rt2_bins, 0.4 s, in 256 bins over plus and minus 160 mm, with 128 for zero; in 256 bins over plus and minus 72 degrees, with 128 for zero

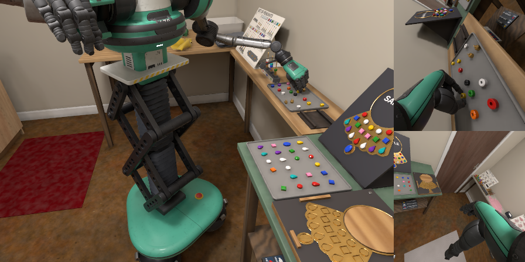R 342 -377 1241, 0 0 -100, 100 0 0, 96, tips 15 -12 123, 21 106 124, 4 106 125, -13 107 122, -28 104 102. L 351 557 820, 22 37 -90, -90 43 -4, 4, tips 14 -32 125, 16 -59 126, 6 -43 70, -10 -40 63, -22 -39 57. Base. Camera 780 -553 1334, -59 59 -55, 73 69 -4

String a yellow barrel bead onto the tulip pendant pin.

0 128 128 128 128 128 128 0 128 128 128 128 128 128 128 128 128 128 128 128 128 128 128 128 128 143 128 128 128 254 128 128 128 128 128 128 128 128 128 128 128 128 128 128 128 128 128 128
